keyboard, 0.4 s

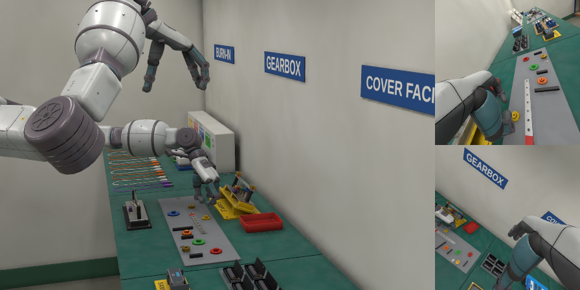R -115 152 1408, 0 100 0, 94 0 34, 119, tips 21 -14 152, 30 130 154, 6 130 155. L -55 631 1843, -1 100 -6, -66 4 75, 10, tips 24 -37 133, 26 -80 136, 8 -54 93. Base. Camera 691, -1 22 98, 100 2 0

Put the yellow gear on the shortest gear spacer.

L> f4
